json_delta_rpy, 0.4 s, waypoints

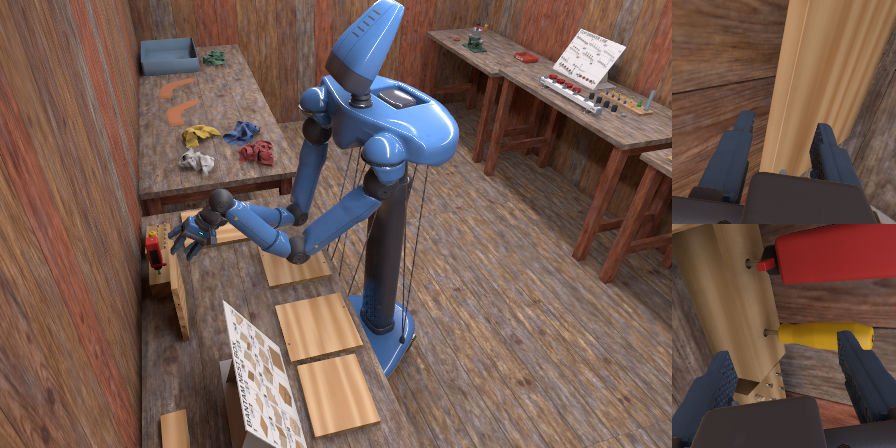R 662 -200 149, 86 -18 -48, 47 -10 88, 80. L 695 20 272, 63 -13 -76, -75 16 -65, 46. Base. Camera 887 1316 1300, -41 -69 -60, -87 50 2

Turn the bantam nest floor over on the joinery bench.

{"right": {"position": {"x": 0.0, "y": 0.1, "z": 0.1}}, "left": {"position": {"x": 26.1, "y": -5.5, "z": -33.4}}, "base": {"forward": 0.1, "left": 0.0, "turn_left": 0.0}}
